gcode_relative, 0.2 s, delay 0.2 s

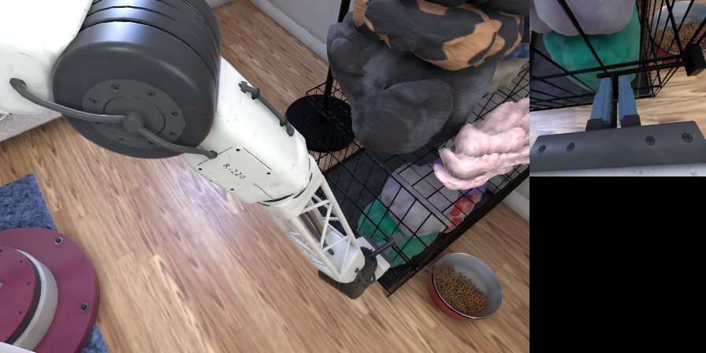R 1060 286 265, 59 60 -54, 71 -70 0, 7. Camera 810 -130 1138, -9 56 -82, 99 16 1

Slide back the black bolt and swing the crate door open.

G91 G1 X-6.1 Y6.2 Z0.0 A0.0 B0.0 C0.0 S0.0
